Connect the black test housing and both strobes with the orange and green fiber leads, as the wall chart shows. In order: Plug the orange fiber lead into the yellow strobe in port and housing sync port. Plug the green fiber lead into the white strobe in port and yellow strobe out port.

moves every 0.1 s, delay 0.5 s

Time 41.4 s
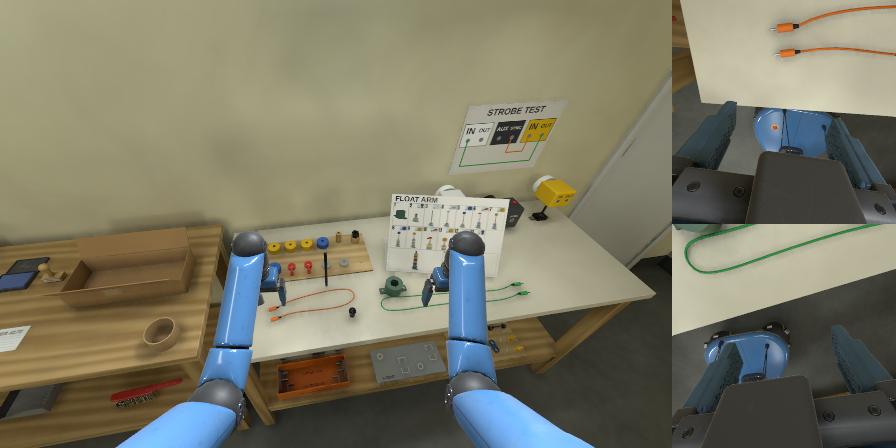C542 R578684365500600500600500505094e563647289 L450682362500600500600500505094e447646286

hold
B502500501
B506501502
B511501505
B517502507
B522502509
B525503510
B528503512
B530503513
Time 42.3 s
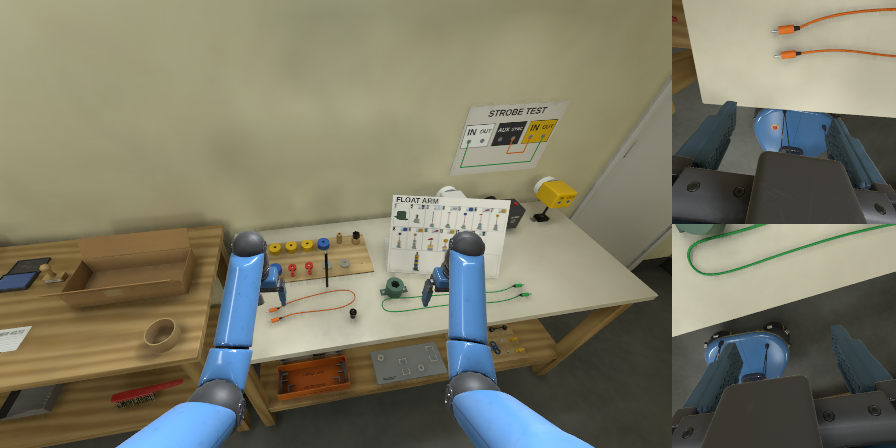C542 R578684365500600500600500505094e563647289 L450681363500600500600500505094e447646286

B531503513
B531503512
L500500500 B529503512
R500500500 B526503512
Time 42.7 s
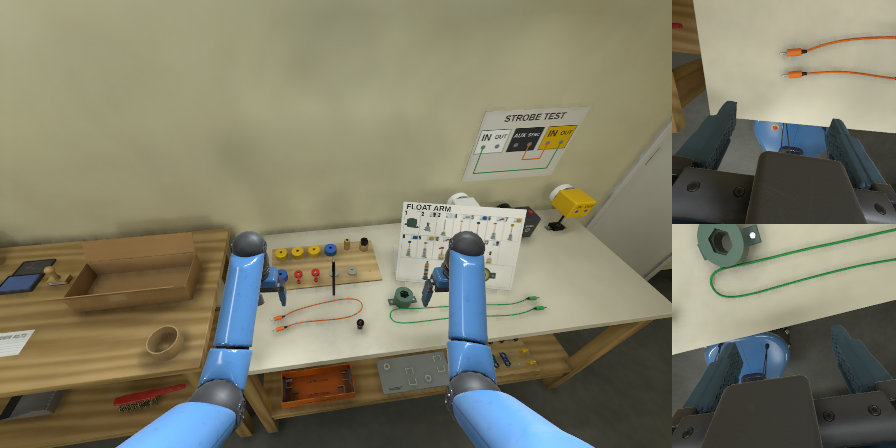C542 R578684365500600500600500505094e563647289 L450682362500600500600500505094e447646286

B523502510
B519502508
B514502506
B509501503
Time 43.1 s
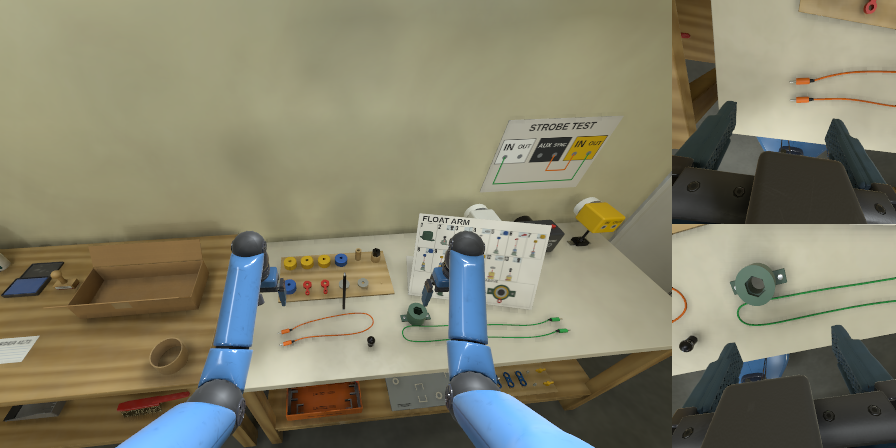C542 R578684365500600500600500505094e563647287 L450682362500600500600500505094e448646285

hold
hold
hold
hold
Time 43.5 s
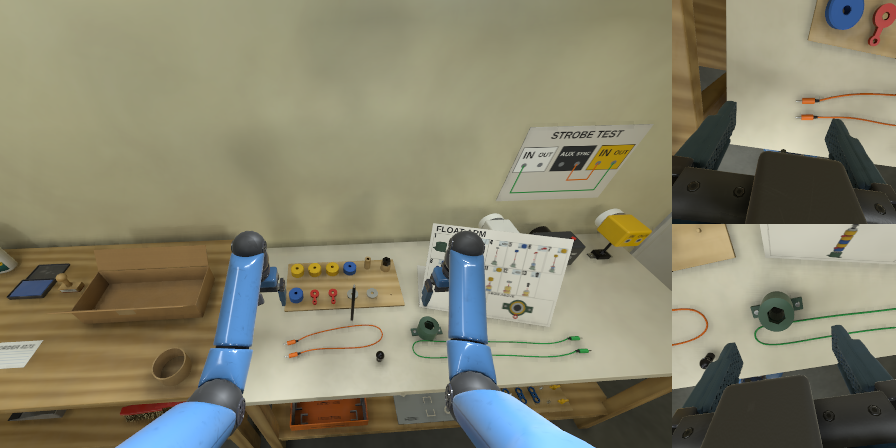C542 R578684364500600500600500505094e563647287 L450682362500600500600500505094e448646285

hold
hold
R491501499500496500460 L496499498502494500460
R479501497501491500460 L491496494504486500460
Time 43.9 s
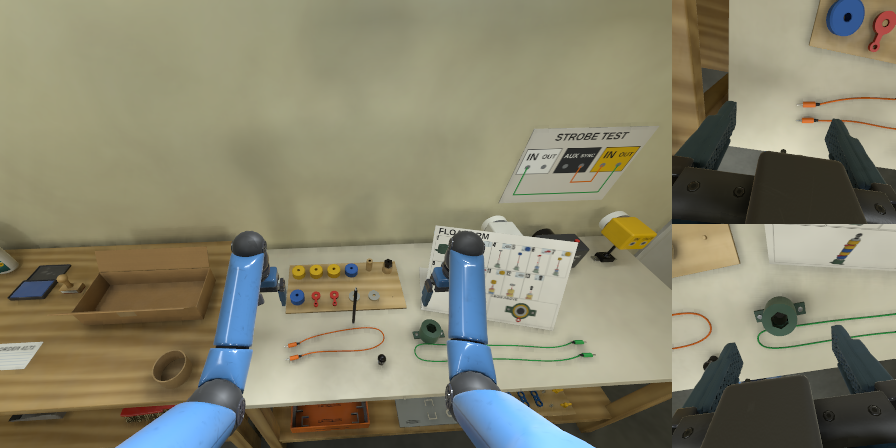C542 R578684365500600500600500505094e562647289 L450682362500600500600500505094e447646286

R464501495502484500460 L484493489506476500460
R450502493502478500500 L477491485507468500500
R442503493502474501500 L473490483508464501460
R439504493501473502460 L472489483509461501460
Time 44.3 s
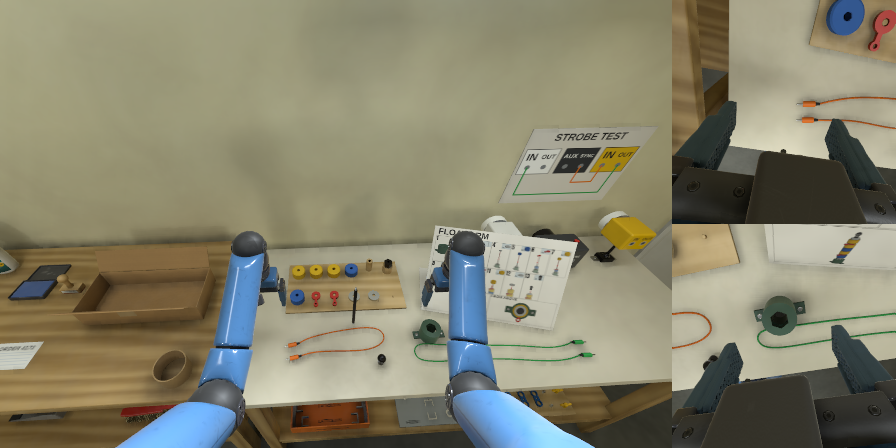C542 R578684364500600500600500506094e563647289 L450682362500600500600500506094e447646286

R439505493501473502465 L473489483509460501471
R439505493502473502500 L473490483508461501500
R439504493502473502500 L473490482509461501500
R439503493501473502500 L472489482510460501500
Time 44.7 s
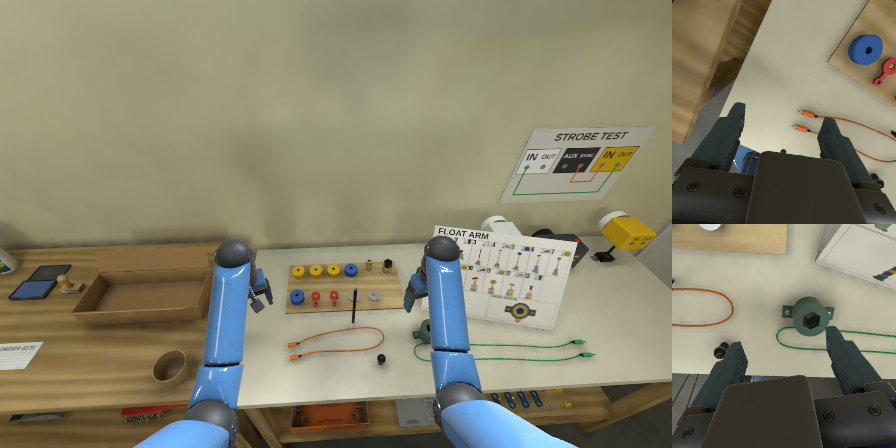C542 R560685363500600503595499533076e556649285 L442678358498599510589498545070e445650279

R439503492501473502500 L473489482509462501500
R439504492501473502500 L475491483509465500500
R439504493501473503500 L481493488508473500500
R439503493501473503500 L488495492505482500500
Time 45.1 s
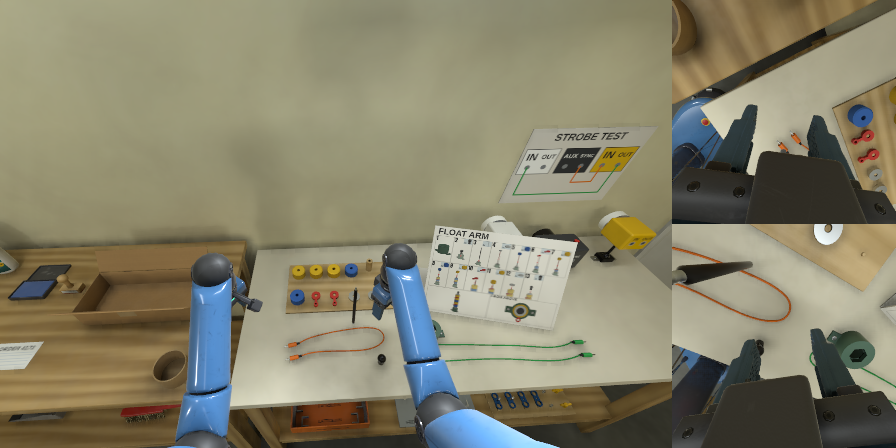C542 R532687360496600504573500569050e548651282 L429674350487597519548489587052e443654269

R439503492501473503500 L494497496502491500500
R441505492500474503500
R448508493500477503500
R458511495500481502500
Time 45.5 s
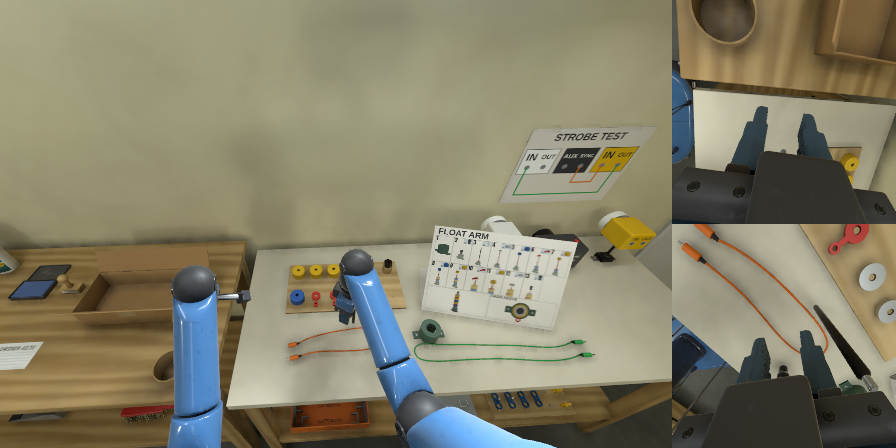C542 R505689356492600503538500592034e539650282 L418669342475594523495475597034e442656263

R474512497500489501500
R489510499500495501500
R497506500
R500501500
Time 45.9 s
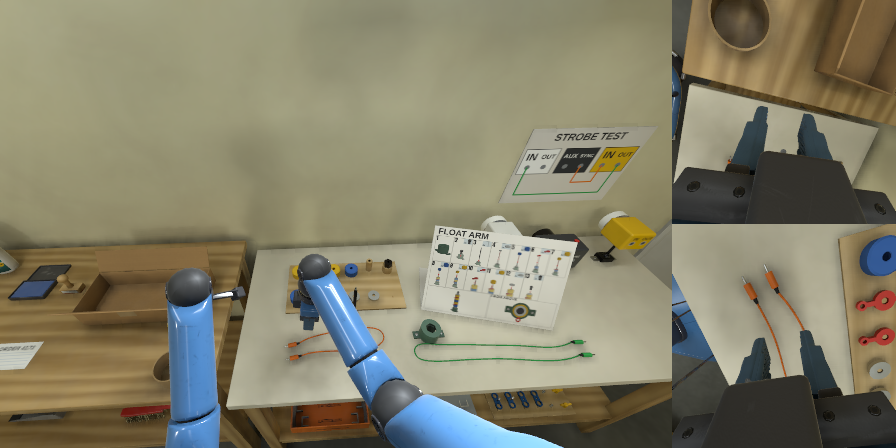C542 R478691353488599500498500600034e528645285 L416668341473593523483472595034e442657261

hold
hold
R500500500 L500501500
R500505500e501506500 L500505500e500505500
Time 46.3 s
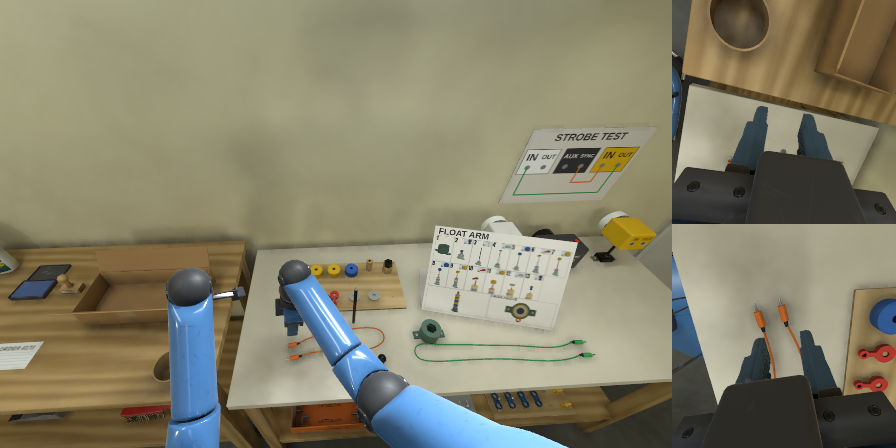C542 R468696352487599497482500598034e522641288 L416668341473594523484472595034e442657261

R500513500e501514500 L500513500e500513500
R501520500e501520500 L500519500e500519500
R500522500e501521500 L500521500e500521499
R500520500e500521500 L500520500e500521500
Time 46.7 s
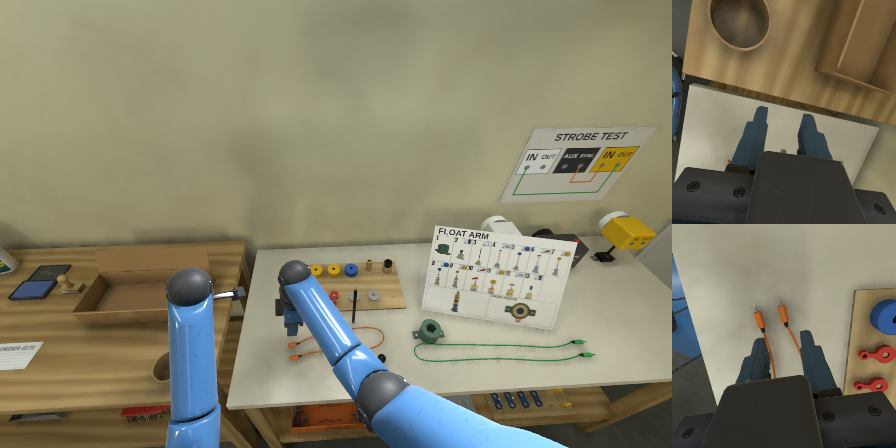C542 R468696352487599497483500598034e522641288 L416668341473593523484472595034e442657261

R500514500e500518500 L500515500e500517501
L500506499
hold
hold
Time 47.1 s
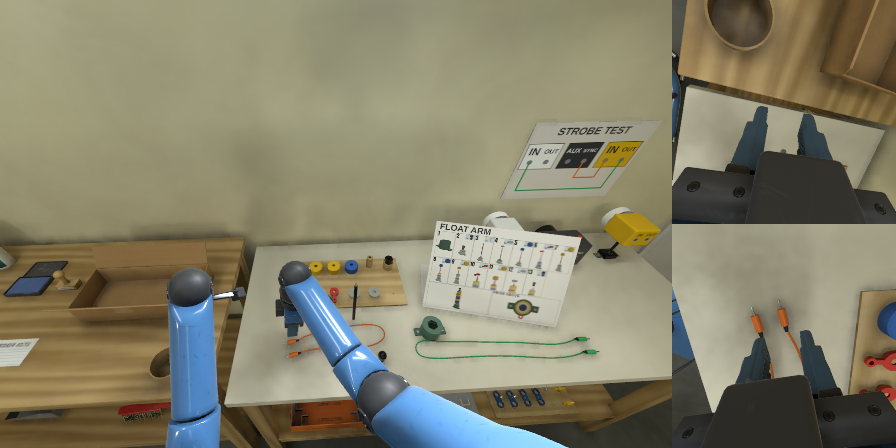C542 R468697352487599497483500599034e522640288 L416669341473593523484472595034e442656261

hold
hold
R499504499500498500490
R498508499500497501500
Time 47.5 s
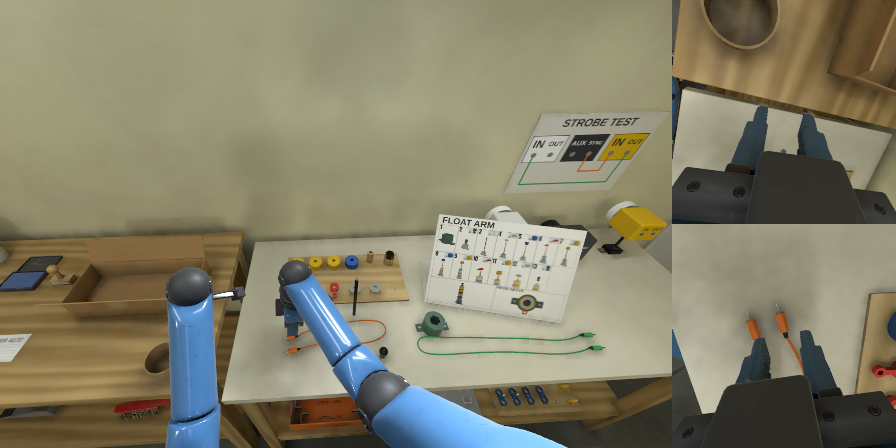C542 R468696352487599497483500598034e522642287 L416668341473594522484472595034e442657261

R498514499500495501500
R498520499500494500500
R498523499
R499524500501498500500
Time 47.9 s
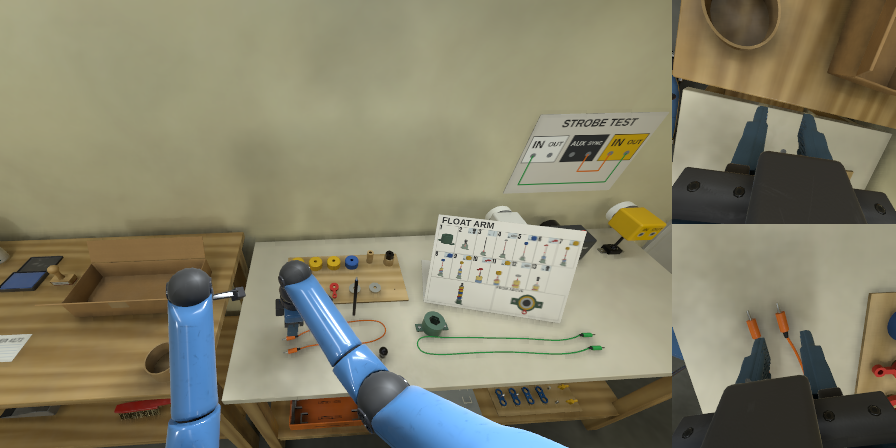C542 R468697352487599497482500598034e522642288 L416669341473593523484472595034e442657261

R500520500
R500514499
R500507499
R500503500
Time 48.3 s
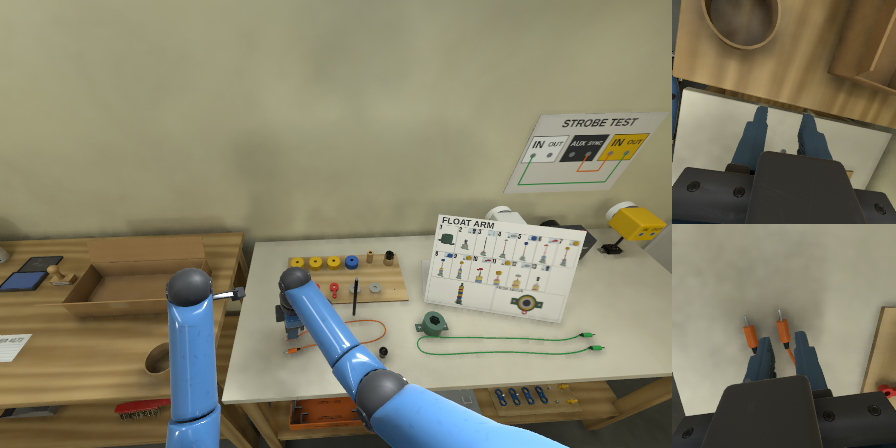C542 R467704351486599496475500597024e521641288 L416669341473593523484472595034e442657261

hold
hold
hold
R500503500500500500476
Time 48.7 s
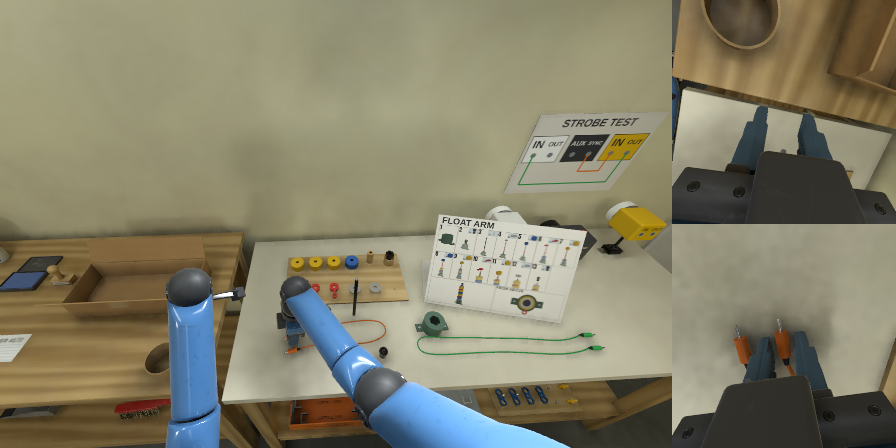C542 R467711351487599497474500597024e520640289 L416669341473593523484472595034e442657261

L500500501
hold
hold
hold
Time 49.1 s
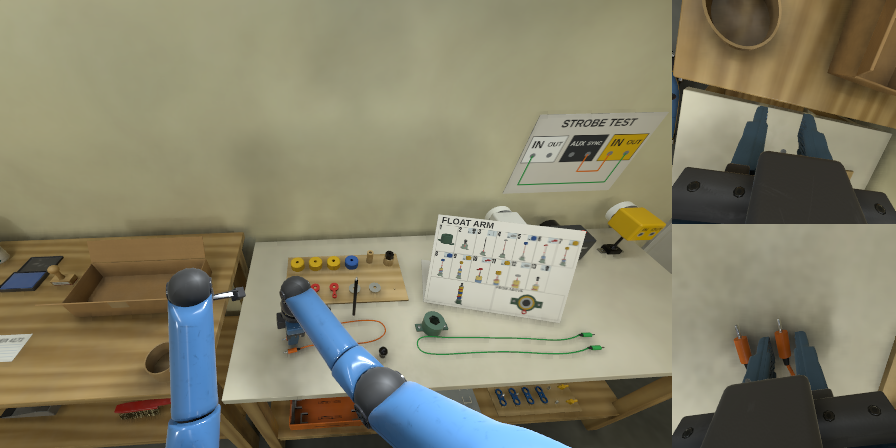C542 R467711352487599497474500597024e520640289 L416669341473593523484472595034e442657261

hold
hold
hold
R500498501
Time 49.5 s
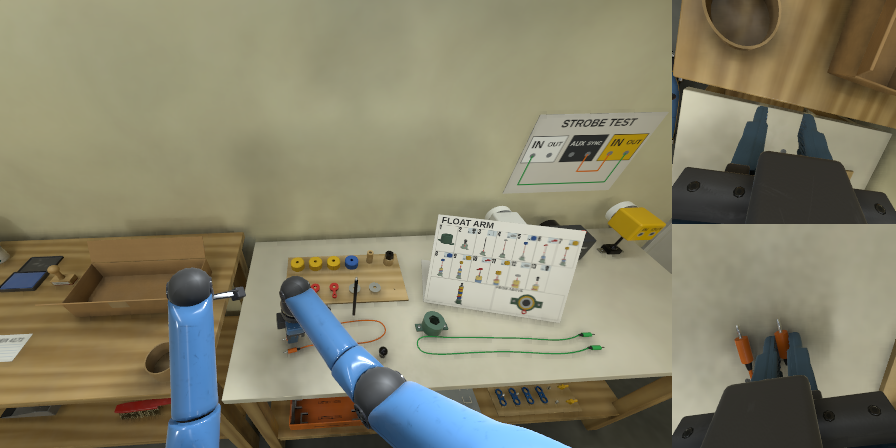C542 R467712352487599497474500597012e520640290 L416668341473593523484472595034e442657262

R500491501
R501479501
R503470500
R511465500499500501500
R520463502499500502500 L502500499
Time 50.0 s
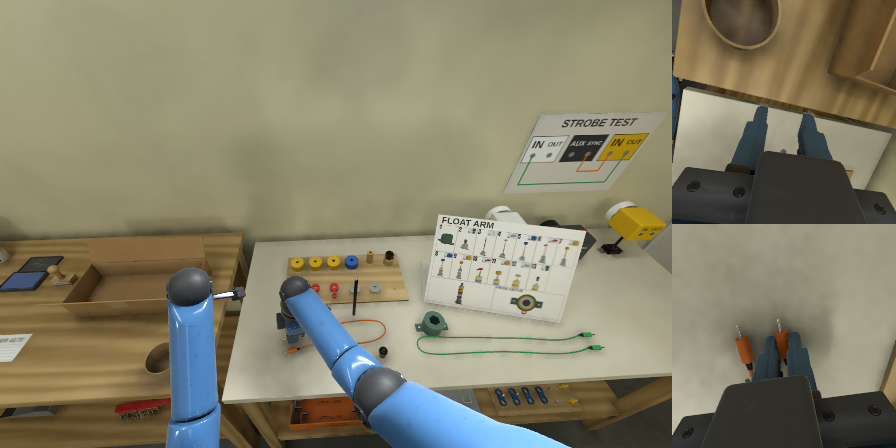C542 R467711352487599497474500597012e520640289 L416668341473593523484472595034e442657262

R530463504499500502500 L511503500
R539463506499500502500 L522506501500499499500
R543462506499500503500 L536510502500499498500
R544462507501500504500 L548513502500499496500
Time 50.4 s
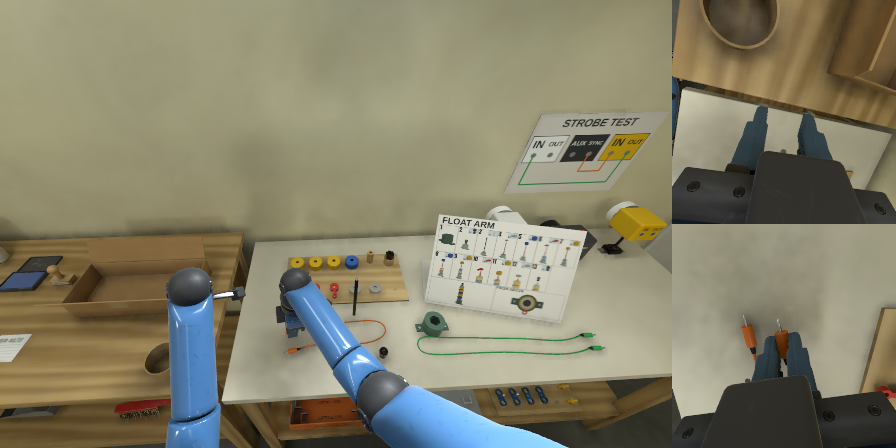C542 R468701351486599497474499597012e522641287 L416669341473594523484472595034e442657261

R543462508508500507500 L554515502500498495500
R542462509514499509500 L556516502498498494500
R542461510517499509500 L557516502497499493500
R542461511517500508500 L556517502496500493500
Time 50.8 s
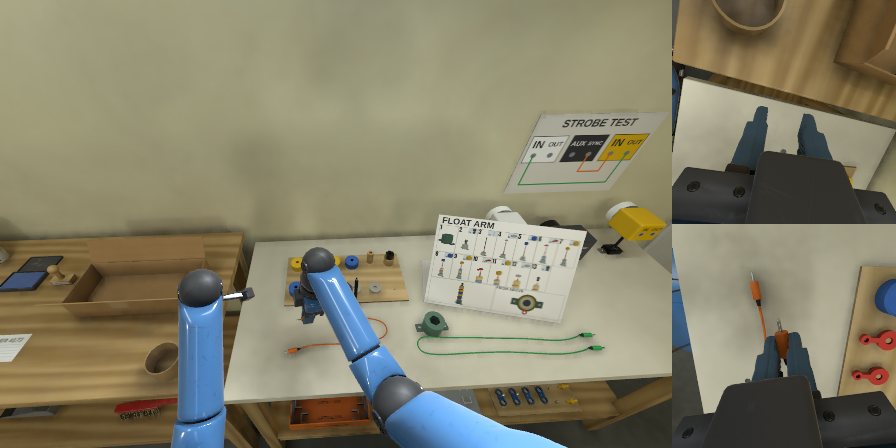C542 R483685353482598496474499597012e528645287 L423670341473594522483472595034e443657260

R541463510516500506500 L551520501493500493500
R538466509514499504500 L544523500491500494500
R528474507511499502500 L529527499489499497500
R517484505507500501500 L514529498488499500500
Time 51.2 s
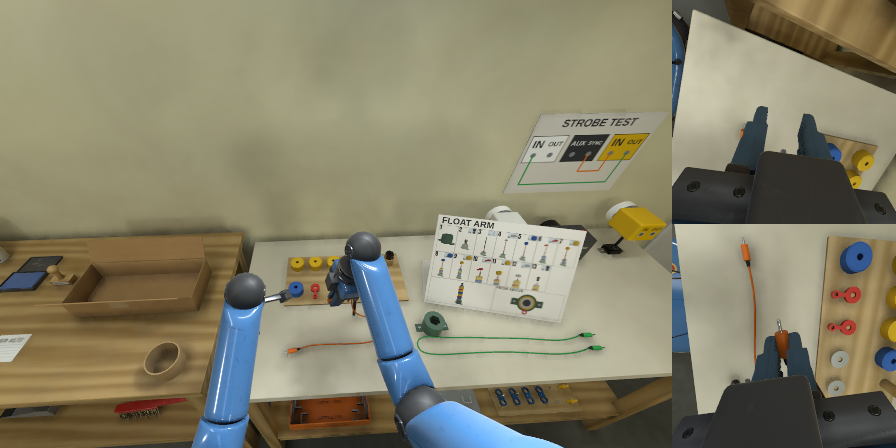C542 R501667357471595511474481595012e538649284 L447677342480596520478476595034e448657260

R508492503 L505524498491500501500
L500516499495501500500
L499508499
hold
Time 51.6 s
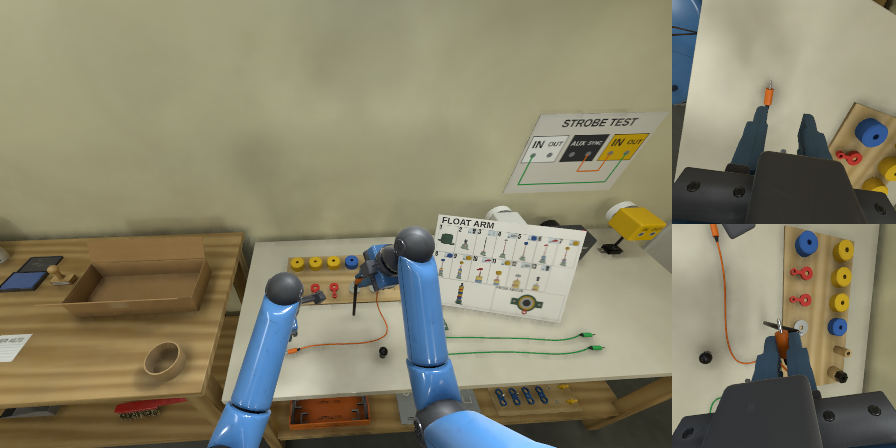C542 R518652361463587532476458588012e547651281 L467687342487599509476489597034e453656264

L500500500500500500500
hold
hold
L500502499500500500490
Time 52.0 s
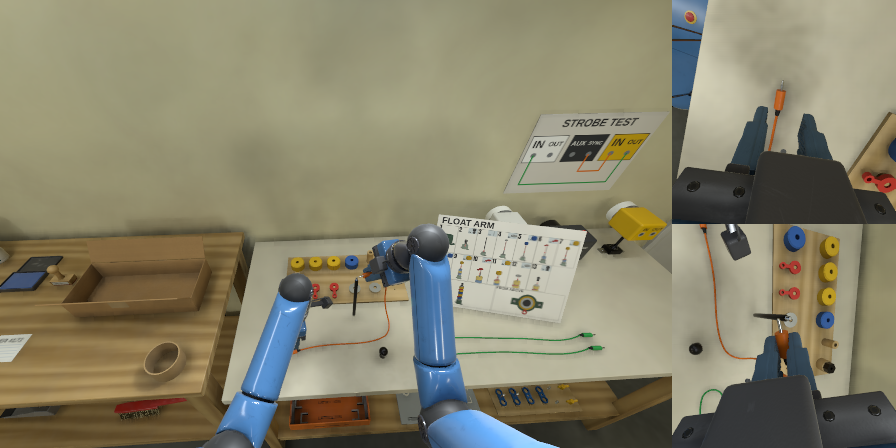C542 R522649362463586535477454586012e549651281 L470696341486599497476500597034e455654268

L501507498
L501514497
L501519497500501500500
L501522498
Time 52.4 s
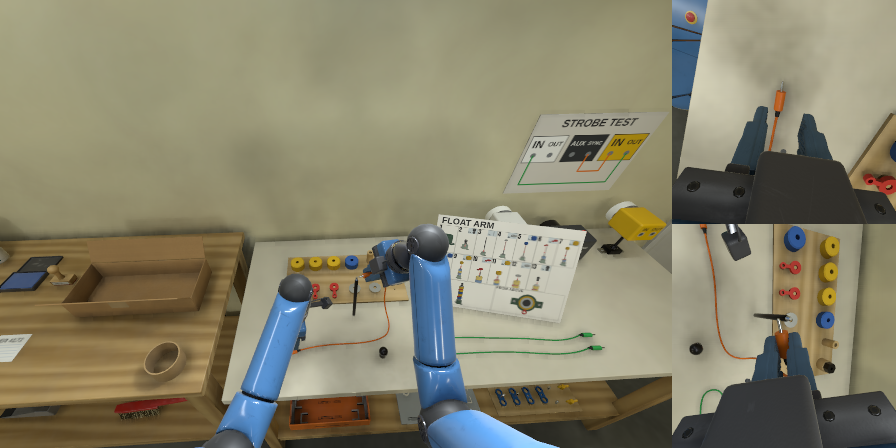C542 R521649362463586535477454586012e549651281 L469697342486599497476500597034e455654269

L500523499
L500519499
L500513500
L500507500
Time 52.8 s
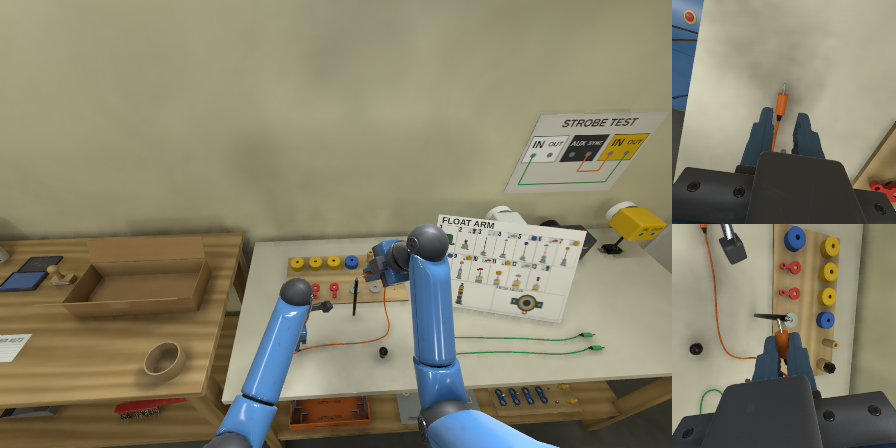C542 R521649362463586535477454586012e549651281 L470701341486599496477500597024e455654268

L500503500
hold
hold
L500501500500500500476
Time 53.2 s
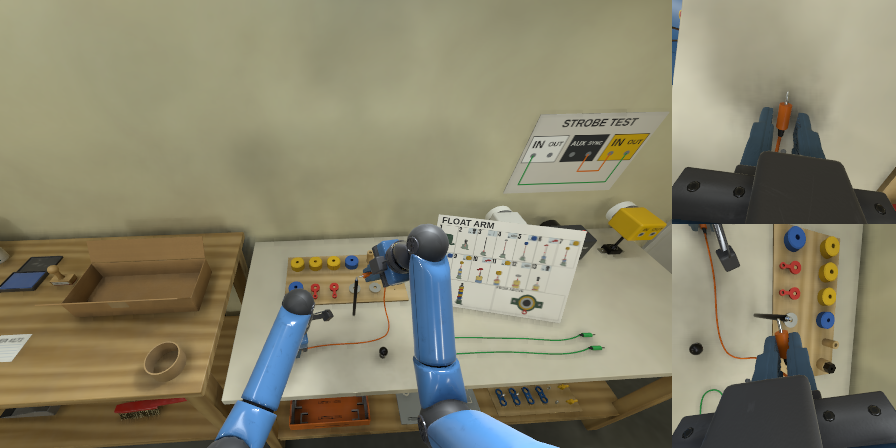C542 R521649362463586535477454586012e549651281 L470710340486599496477500597024e454655266

hold
hold
hold
hold
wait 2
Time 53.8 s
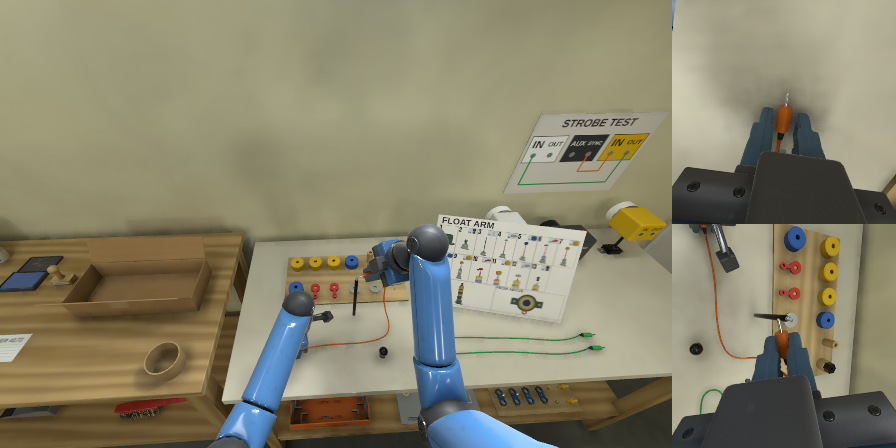C542 R521649362463586535477454586012e549651282 L470712341486599497477500597024e454655266

hold
L500496499
L500489499
R501499499500503501500 L499478500500501500500
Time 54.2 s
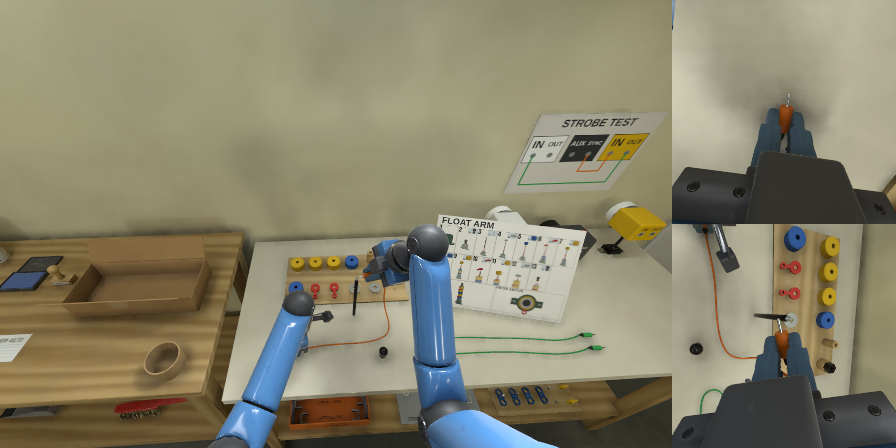C542 R521649362463586535477454586012e549651282 L470712341486599497477500597012e454655266

R501497498499507502500 L498468501500503501500
R502494497499512504500 L495457504504507503500
R503492496498517506500 L491448507509513505500
R504491494497520509500 L487442510514518508500
R504490493496521512500 L483439512517522512500
R503490493495521514500 L481437512516524516500
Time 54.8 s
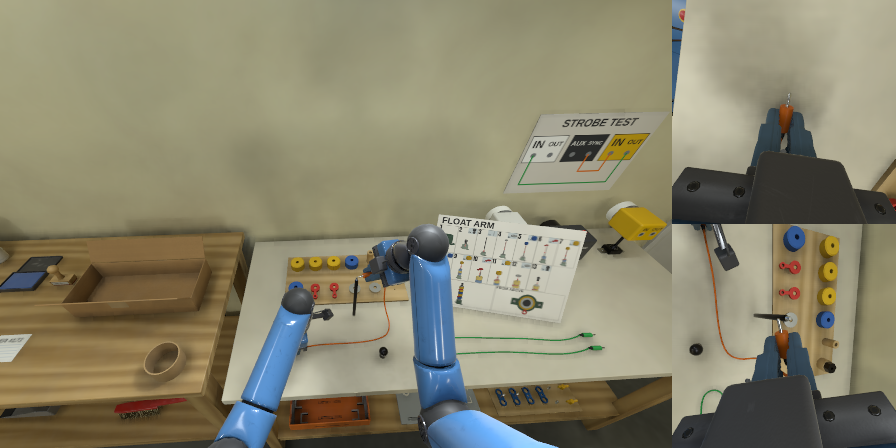C542 R522649362463586536479454586012e549651281 L470706340486599497478500598012e454655266

R503490494494521515500 L481435513513523518500
R504489495492520516500 L481434514510523520500
R504487498492519517500 L482435516508523521500
R506480506494519516500 L483437520505523520500
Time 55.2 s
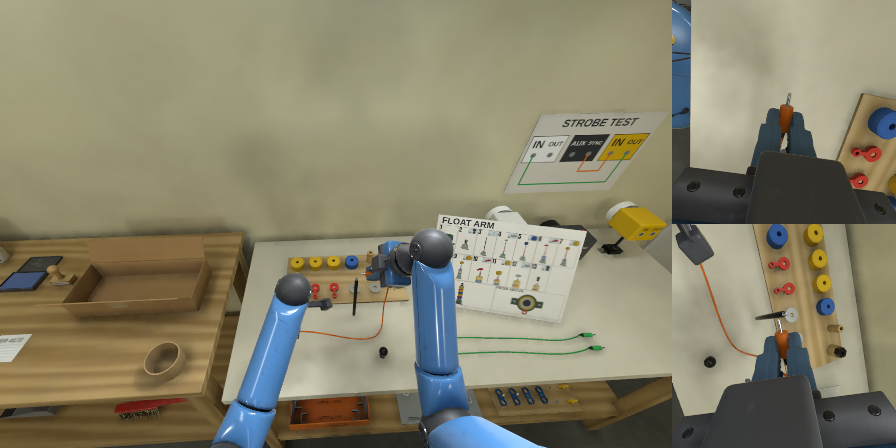C542 R523646360464583542504457590012e549653278 L466684343480597514497486599012e454655264

R508471515496520515500 L483440525502522519500
R511462527497522513500 L484443532501522517500
R513455536499523511500 L486446537499523515500
R514451541501525509500 L487448540499524513500
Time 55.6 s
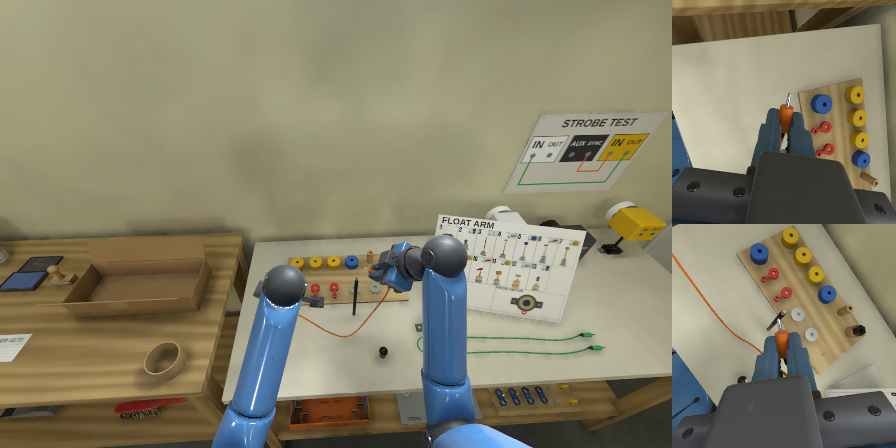C542 R524642358461579547538468587012e551654276 L459659349469587539532470590012e456655265

R516449542501525507500 L487449541499524511500
R516448541501525505500 L488449540499524508500
R516448540501525504500 L489449538500524506500
R515453536504523503500 L491453535504523504500
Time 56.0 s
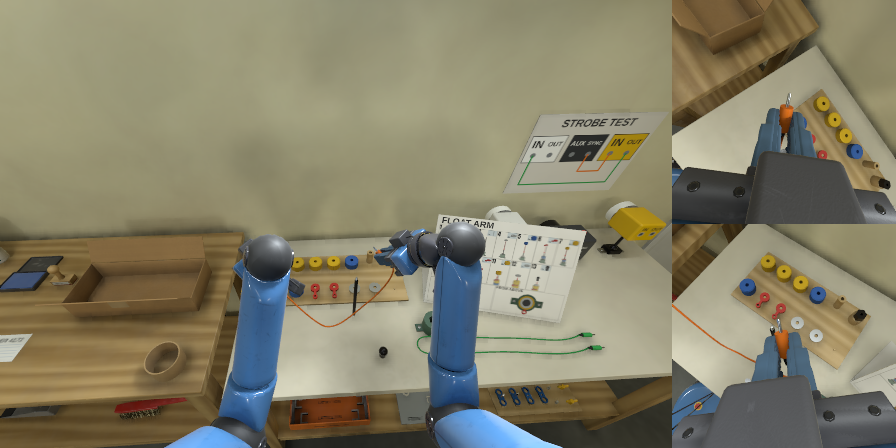C542 R528629364458573554571489569012e553650284 L451629360463572559572482567012e458649279

R514460531506520501500 L493460530506520502500
R510471522506515500500 L495471521506514501500
R506482513505509500500 L497482513504509500500
R503492506503504500500 L500491506
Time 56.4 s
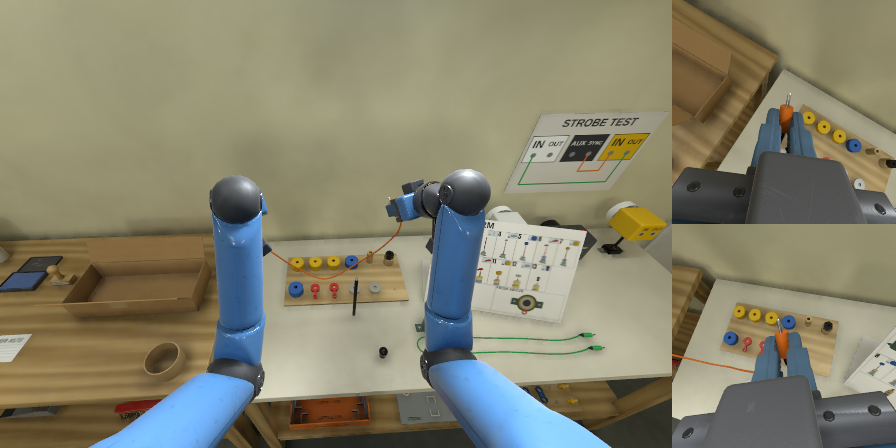C542 R534609380471569567591498542012e552636303 L446609376473569567591496541012e454635299

L501497501501501500500
hold
hold
hold
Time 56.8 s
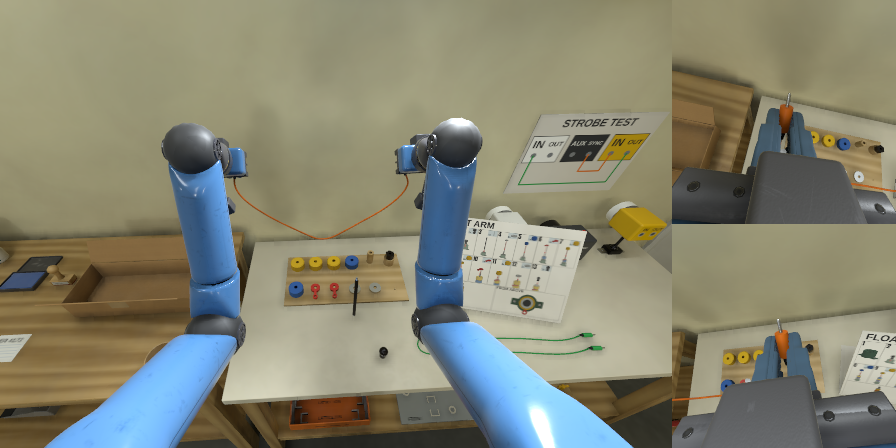C542 R541589396493563577600501508012e548623315 L442589391493563577600501509012e446623310

hold
B500497500
B500493500
B501489500
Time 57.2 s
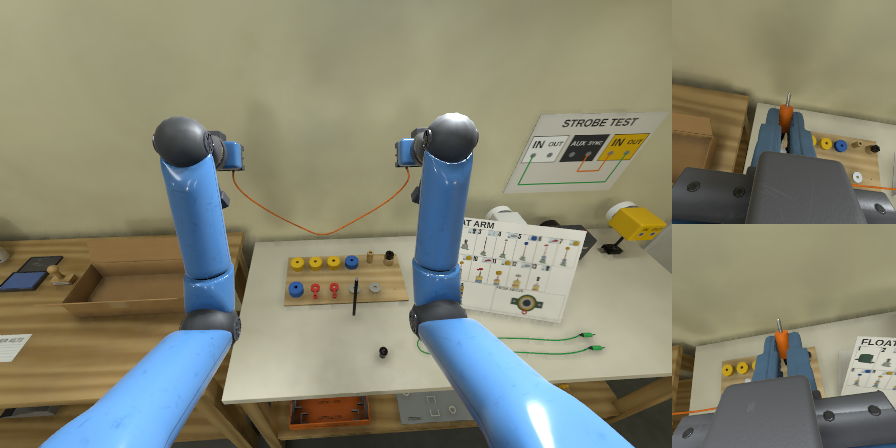C542 R542587398496561579600501505012e547623316 L442587393496562579600500505012e444622311

B501485500
R503500500 B501481500
B501477500
B501474500
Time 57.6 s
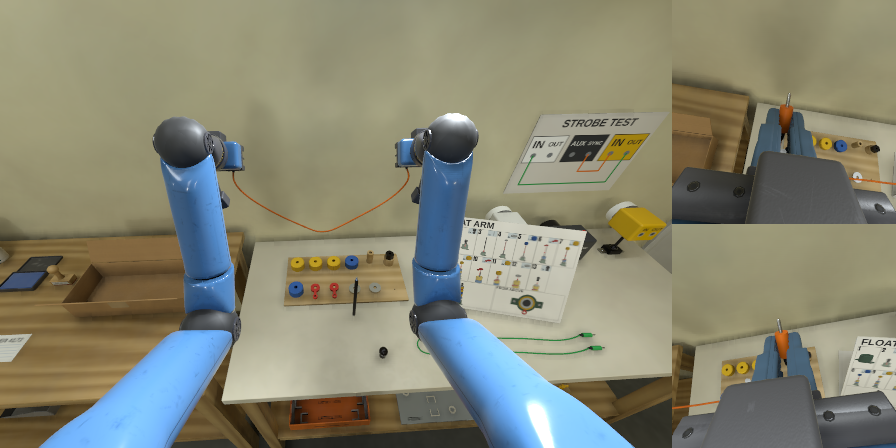C542 R542587398496561579600500505012e548623316 L442587393496562579600500505012e445622311

B502471500
B502467500
B502463500
B502460500
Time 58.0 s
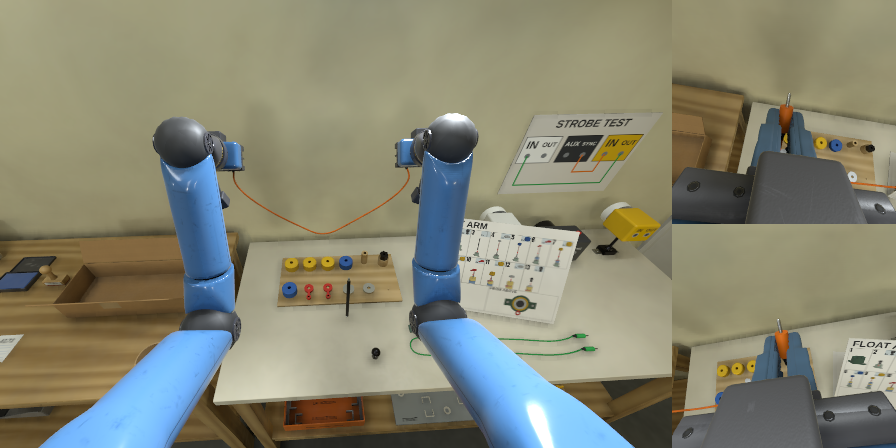C542 R542587398496561579600500505012e547623316 L442587393496562579600500505012e445622311

B503457500
B503453500
B503450500
B502448500
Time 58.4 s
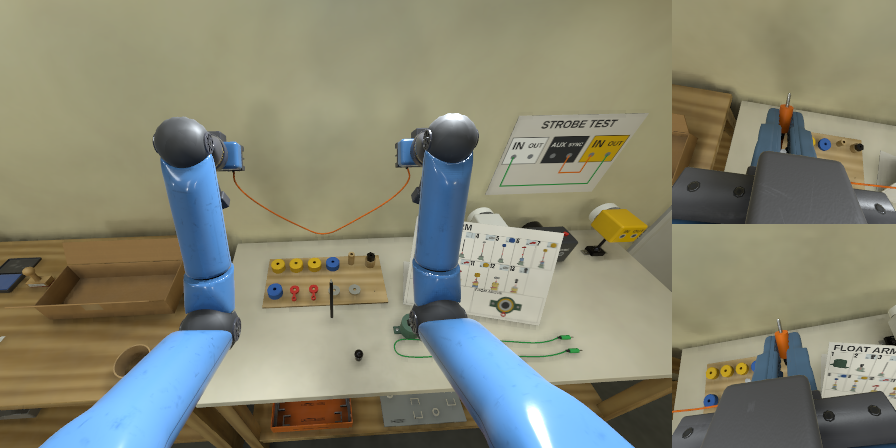C542 R542587398496561579600500505012e548623316 L442587393496562579600500505012e445622311

B503446500
B503443500
B503440500
B503439500
